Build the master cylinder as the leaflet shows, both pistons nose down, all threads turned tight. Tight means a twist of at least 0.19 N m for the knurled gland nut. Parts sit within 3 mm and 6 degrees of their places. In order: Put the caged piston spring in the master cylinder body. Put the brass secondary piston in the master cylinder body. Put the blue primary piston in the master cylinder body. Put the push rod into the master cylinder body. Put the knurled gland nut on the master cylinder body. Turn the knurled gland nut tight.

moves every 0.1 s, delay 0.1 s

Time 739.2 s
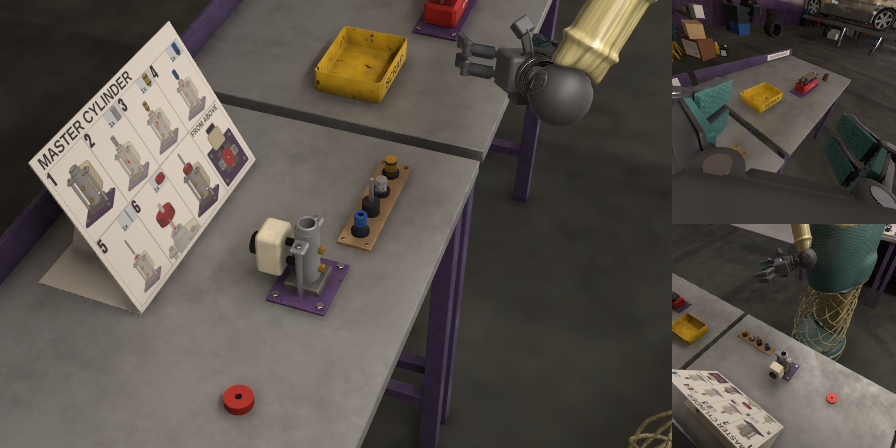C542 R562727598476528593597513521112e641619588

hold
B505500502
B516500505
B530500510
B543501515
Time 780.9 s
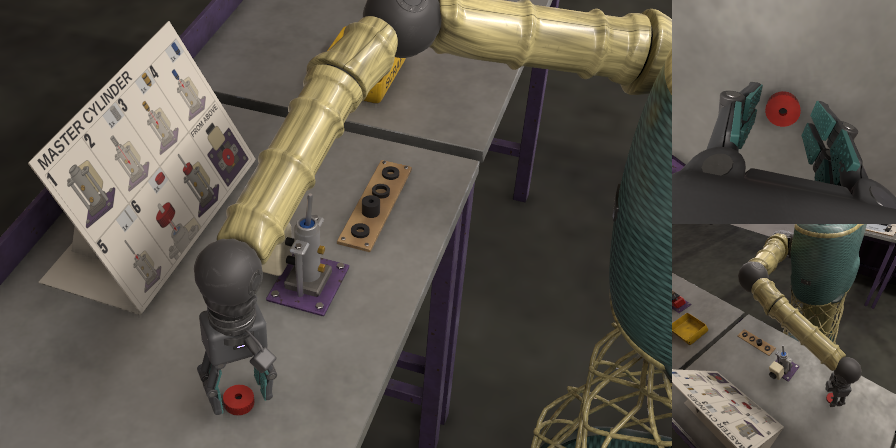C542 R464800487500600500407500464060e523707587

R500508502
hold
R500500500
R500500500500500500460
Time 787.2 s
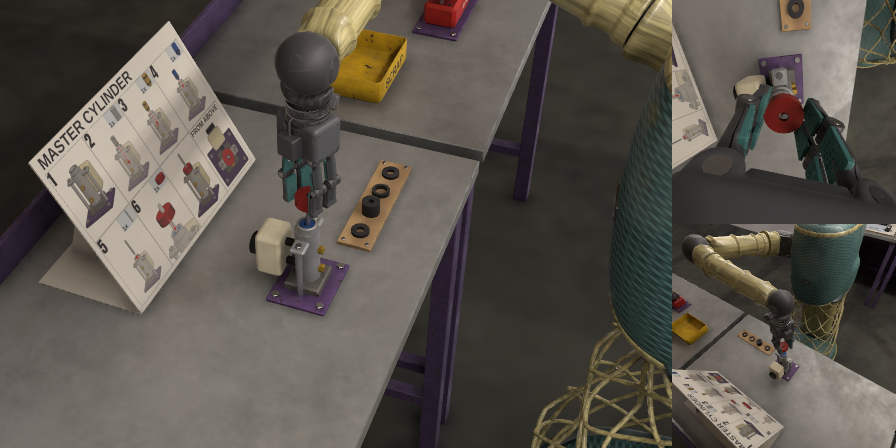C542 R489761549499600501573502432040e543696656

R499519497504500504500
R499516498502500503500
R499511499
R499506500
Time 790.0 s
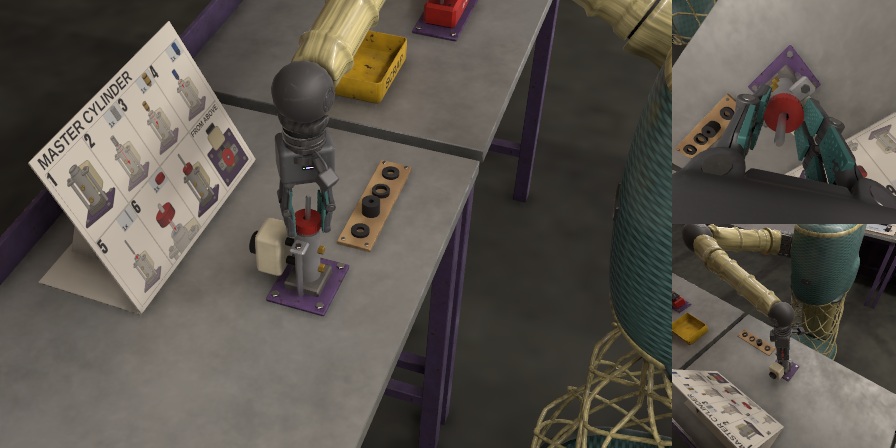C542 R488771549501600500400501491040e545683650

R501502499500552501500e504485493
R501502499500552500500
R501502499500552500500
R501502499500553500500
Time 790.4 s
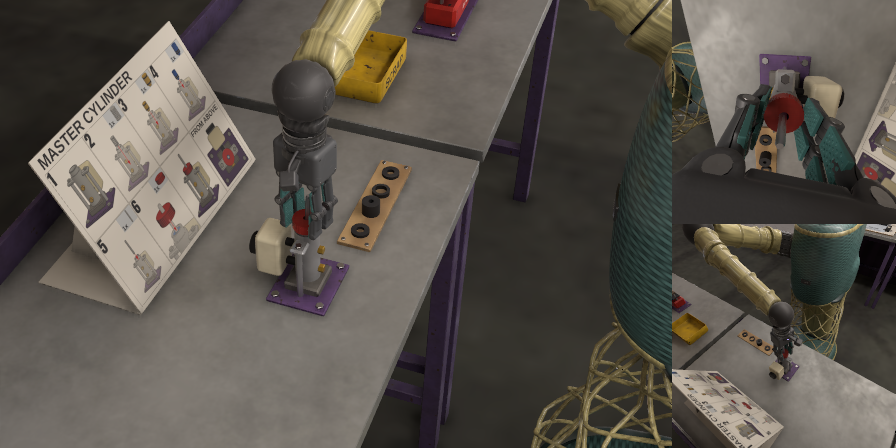C542 R488771549500600500423501564040e547676647

R501502499500555500500
R501502499500555500500
R501502499500555500500
R501502499500555500500
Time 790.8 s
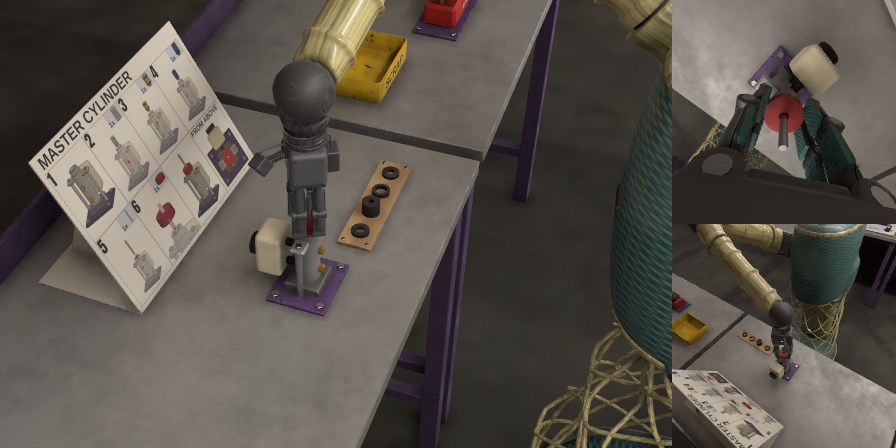C542 R488771549500600500506500600040e551663639

R501502499500555500500e510473476
R501502499500554500500
R501502499500554500500
R501502499500555500500
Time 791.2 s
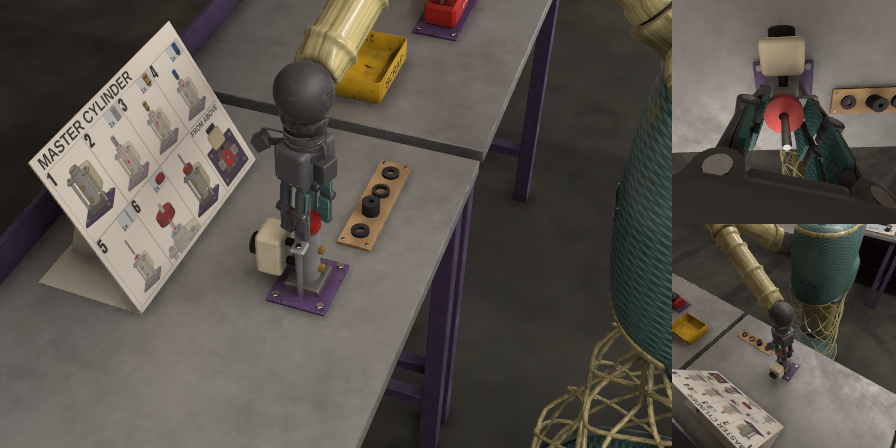C542 R488771549500600500571500570040e554655631

R501502499500555500500
R501502498500554500500
R501502498500549500500
R501501499500530500500
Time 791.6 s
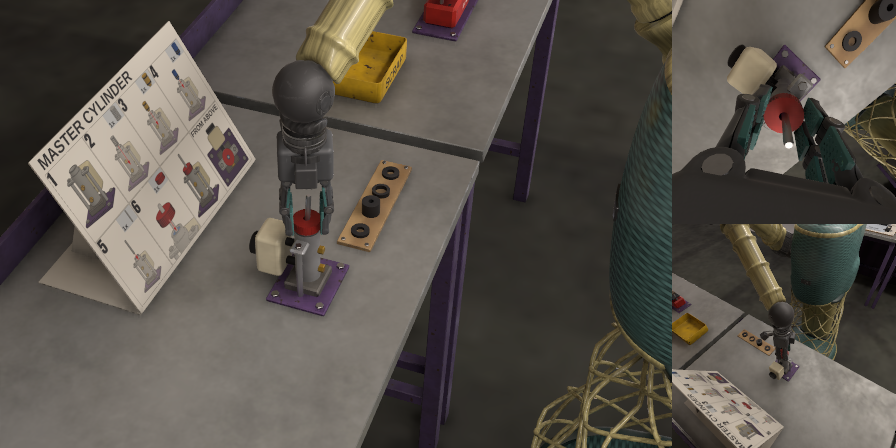C542 R488771549500600500600500495040e559644619

hold
hold
R501501499500500500516
R501501499500499500500
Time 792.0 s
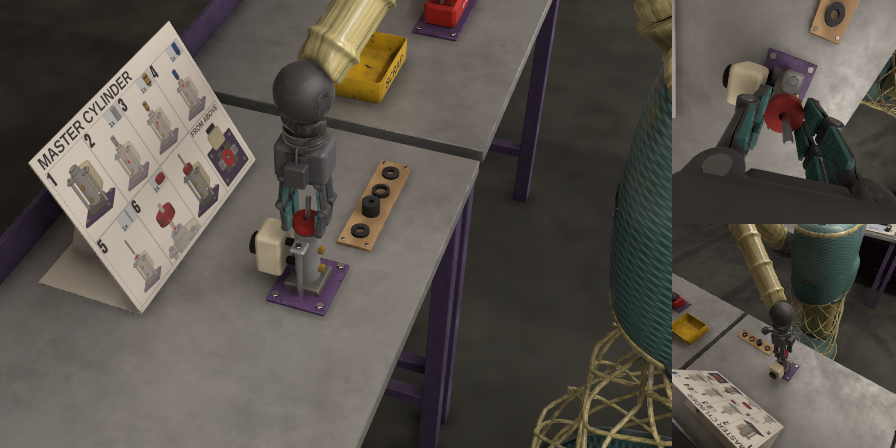C542 R488771549500600500595500469041e560641613

R500501499500495500500
R500500500500476500500e496507513
R500499500500457500500
R500499500500448500500
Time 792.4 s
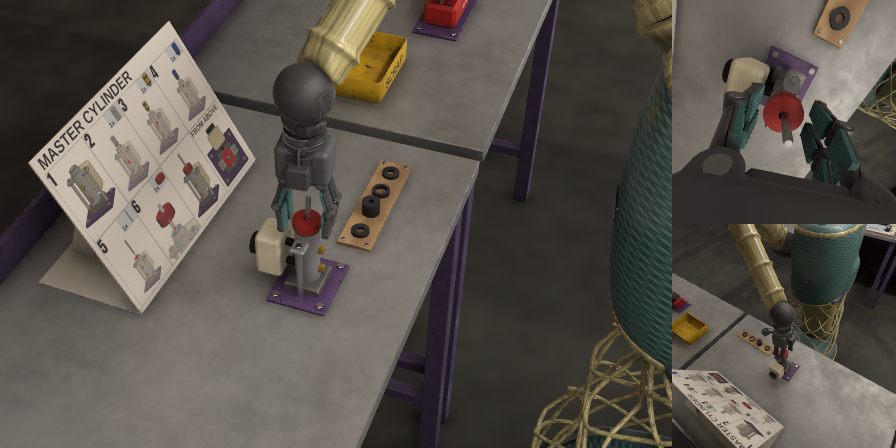C542 R488771549500600500600500494057e558645619

R500499501500447500500
R500499500500447500500
R500499500500447500500
R500500500500447500500
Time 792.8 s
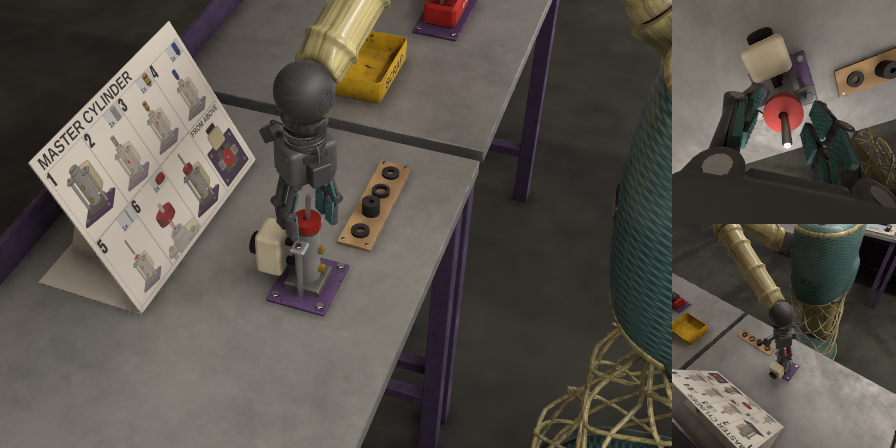C542 R488770549500600500573500568057e553656633

R500500500500447500500
R500500500500447500500
R500500500500447500500
R500500500500447500500
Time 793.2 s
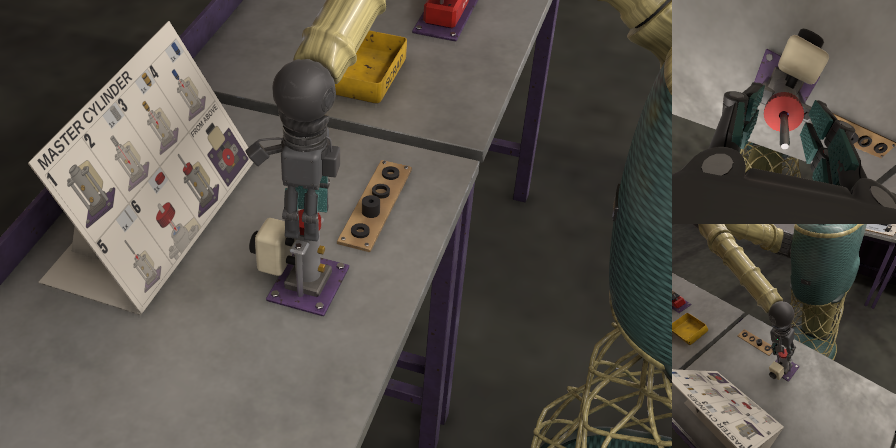C542 R488770549500600500510500599057e550664640

R500501500500447500500
R500501500500447500500
R501500499500447500500
R501500499500447500500
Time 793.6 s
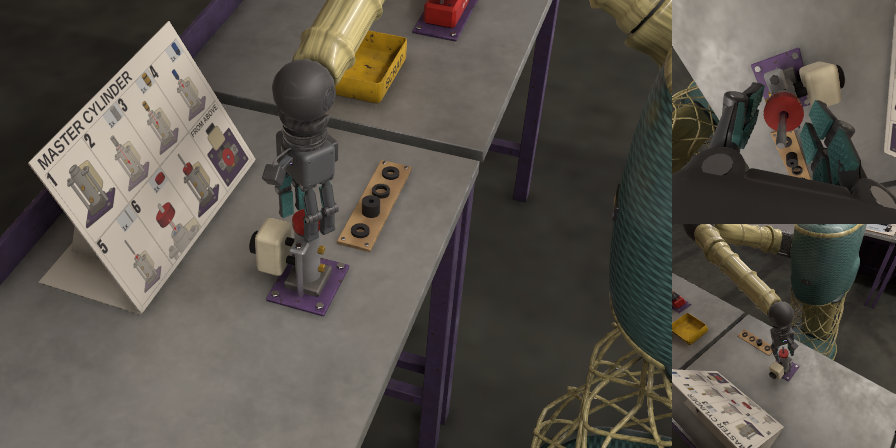C542 R488770549500600500435500576057e547675647

R500500500500447500500
R500500500500448500500
R500500499501449500500
R500500499501449500500
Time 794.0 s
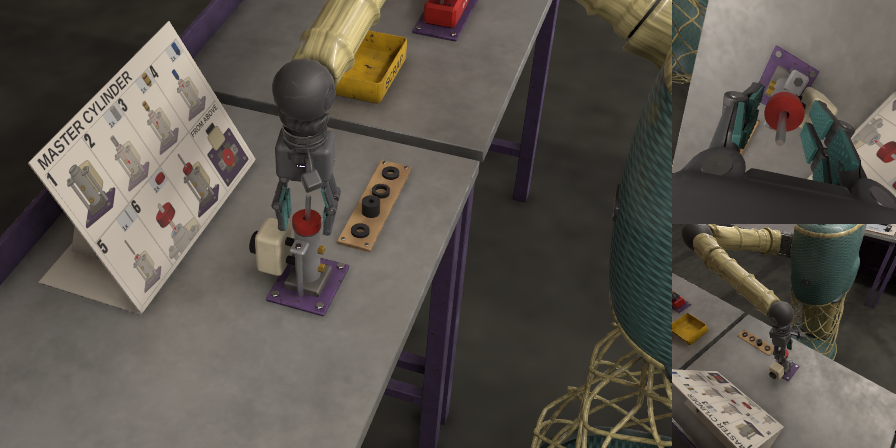C542 R488770549500600500400500505057e545684651

R500501499500449500500
R500501500500450500500
R501500500500450500475
R500499500500464500500
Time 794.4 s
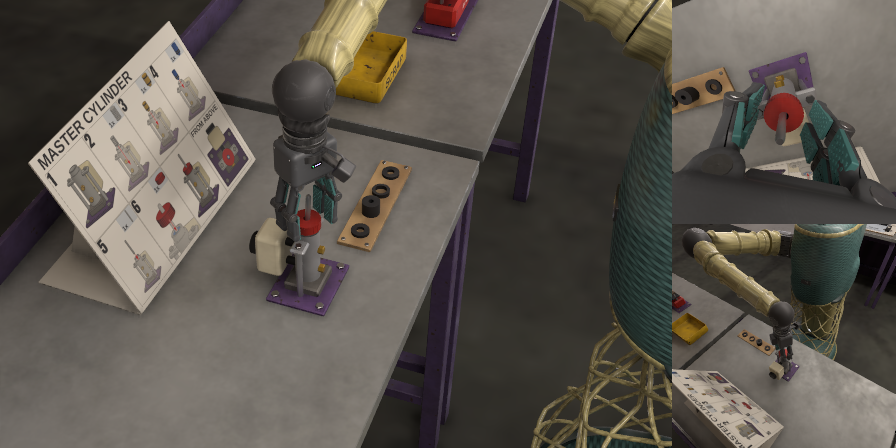C542 R488771549500600500425500433057e543691653

R500500500500485500500
R500500499500512500500
R501501500500536500500
R501501500500549500500
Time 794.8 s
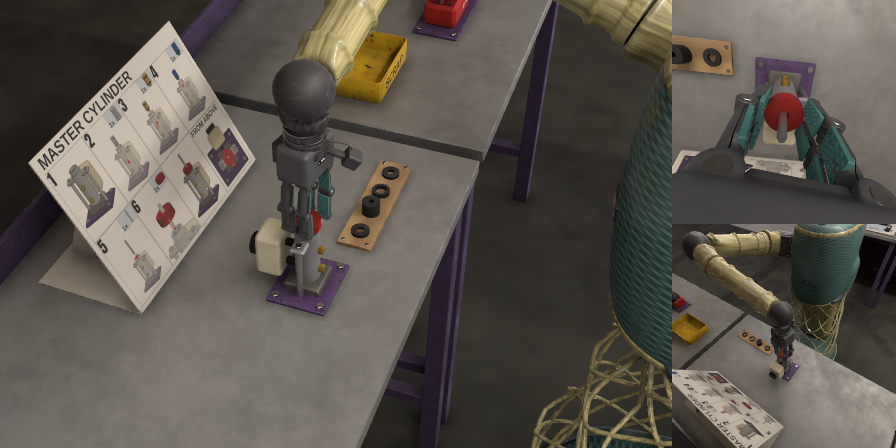C542 R488770549500600500437500422042e543691654

R500501500500552500500
R500501500500551500500
R500501500500551500500
R501501500500551500500
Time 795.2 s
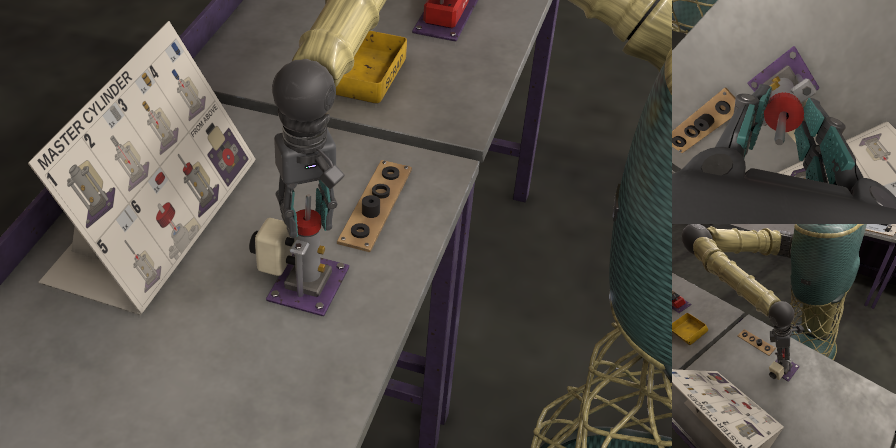C542 R488770549500600500401500489041e545683651

R501501500500551500500
R501501500500551500500
R501501500500552500500
R501501500500554500500
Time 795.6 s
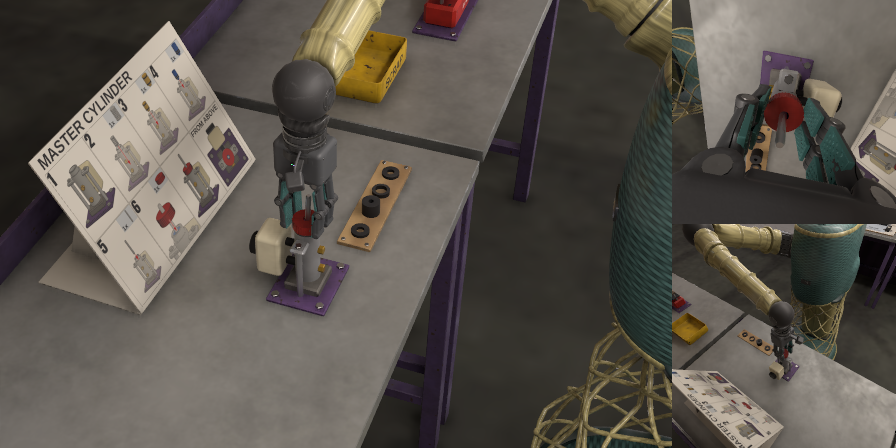C542 R488770549500600500422500563041e547675647

R501501500500554500500
R501501500500553500500
R501501500500553500500
R501501500500554500500
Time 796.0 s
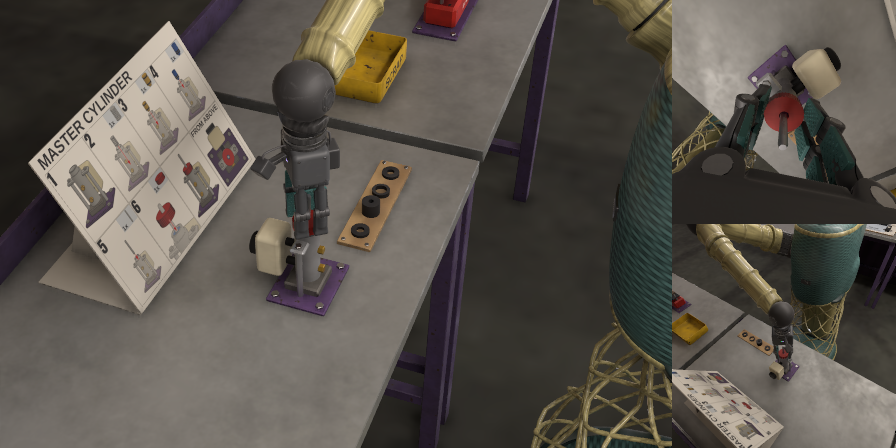C542 R488770549500600500483500598041e549667642

R501501500500554500500
R501501500499553500500
R501501500500553500500
R501501500500553500500
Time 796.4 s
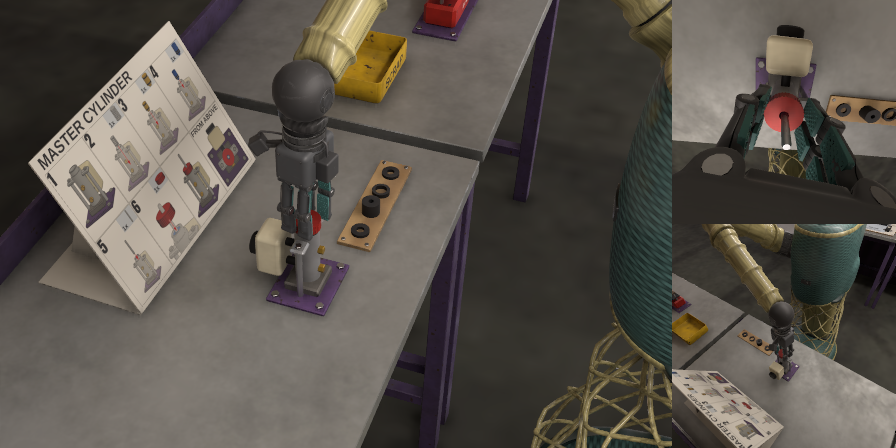C542 R488770549501600500568500573041e554655631

R501501500500553501500
R501501500500554500500
R501501500500554500500
R500501500501545500500
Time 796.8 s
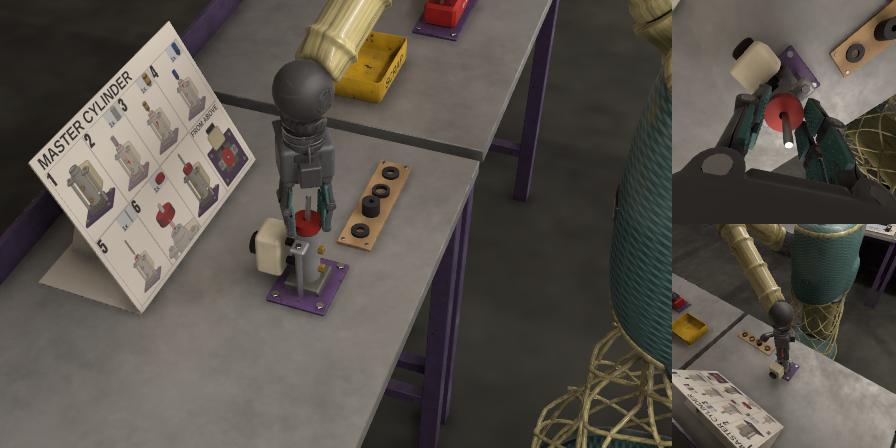C542 R488771549501600499600499500041e559644619

R500501500501524500500
hold
hold
R500501500500499500515
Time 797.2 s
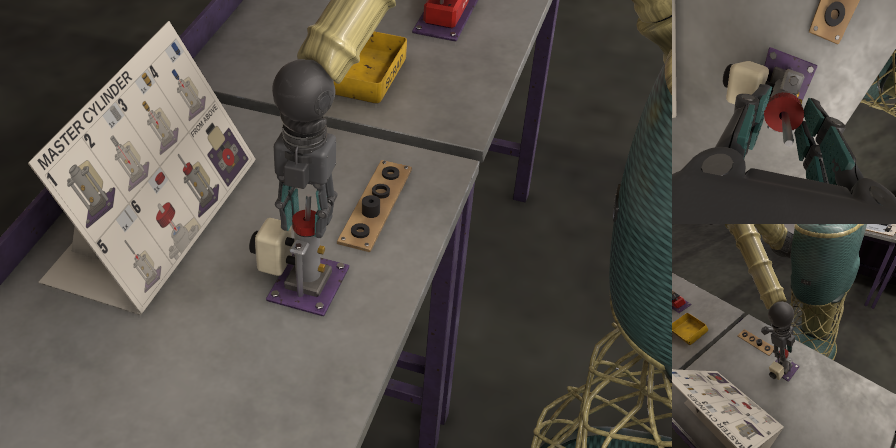C542 R488771549500600500595499469041e560642615

R500501500500495500500
R500501500501476500500
R500500499501457501500
R500500500500448500500
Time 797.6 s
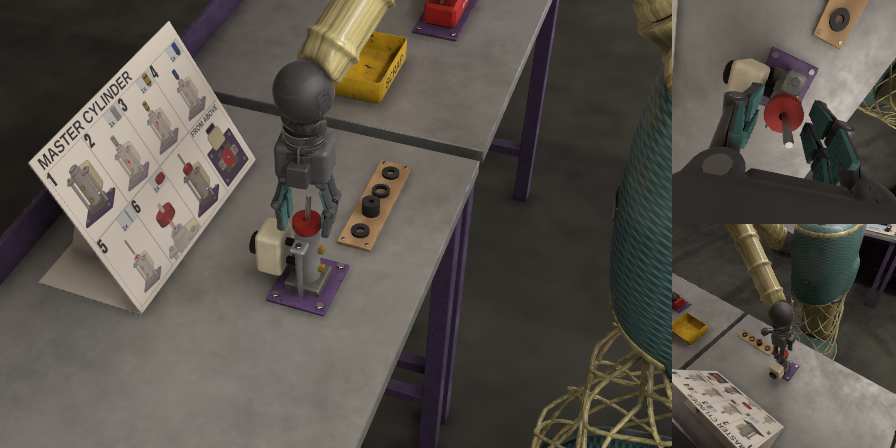C542 R488771549500600500599500484057e559644618

R500500500500447500500
R500500500500447500500
R501500499500447500500
R500500500500447500500
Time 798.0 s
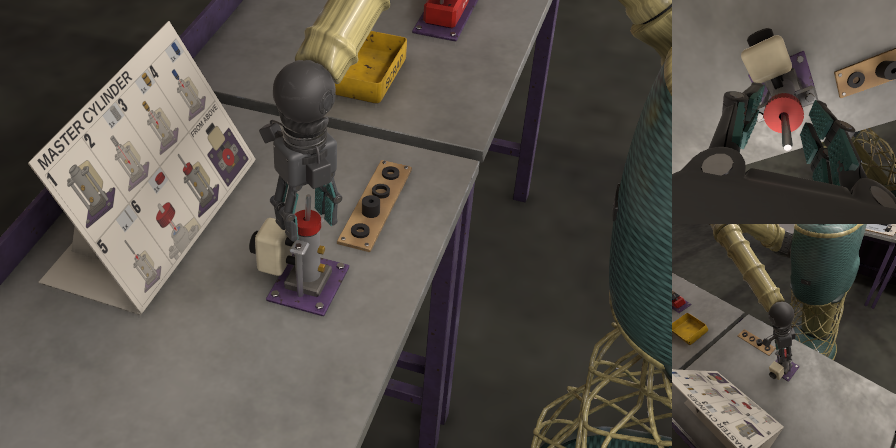C542 R488771549500600500580500560057e554654631

R500500500500447500500
R500500500500447500500
R500500499500447500500
R500501499500447500500
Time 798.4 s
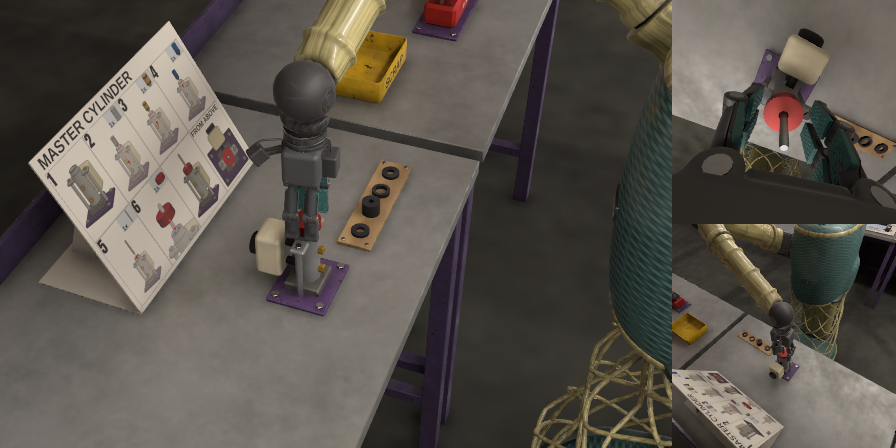C542 R488771549500600500511500599057e550666641

R500501500500447500500
R500500500500447500500
R501500500500447500500
R501500500501447500500
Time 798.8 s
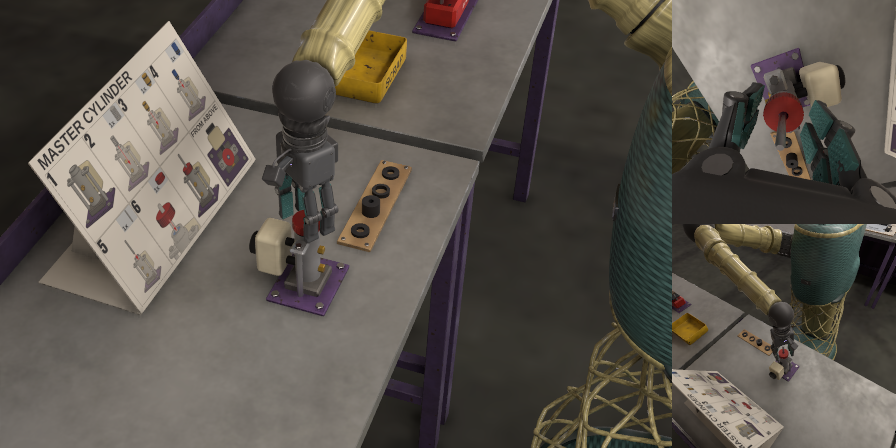C542 R488771549500600500435500576057e547676647

R500500499501447500500
R500500499500448500500
R500501499500449500500
R500500500500449500500
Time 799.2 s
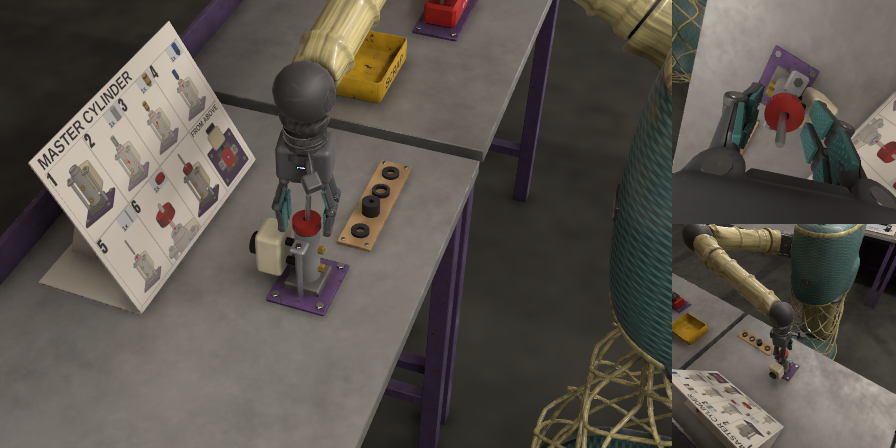C542 R488771549500600500400500495057e544686652

R500500500500449500500
R500500500500449500500
R501500499500450500475
R500500499500465500500
